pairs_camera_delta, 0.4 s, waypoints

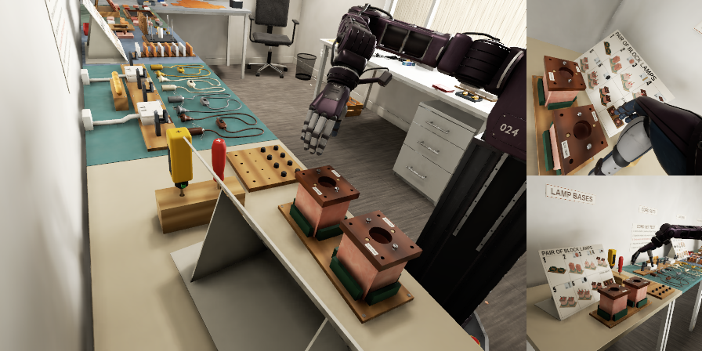R 135 -74 668, -10 81 57, -51 45 -73, 81, tips 13 -11 103, 18 89 104, 3 90 105, -11 90 102, -23 87 86. Base. Camera 519, 10 -81 -57

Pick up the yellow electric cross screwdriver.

position x=-1 y=-1 z=+2 rotation rx=-0.1 ry=+0.1 rz=-0.1 thumb thumb_x=+0 thumb_y=+1 thumb_z=+0 index index_x=+0 index_y=+0 index_z=+1 middle middle_x=+0 middle_y=+0 middle_z=+0 ring ring_x=+0 ring_y=+0 ring_z=+0 little little_x=+0 little_y=+0 little_z=+0 | base forward=-4 left=-54 turn_left=+3.9
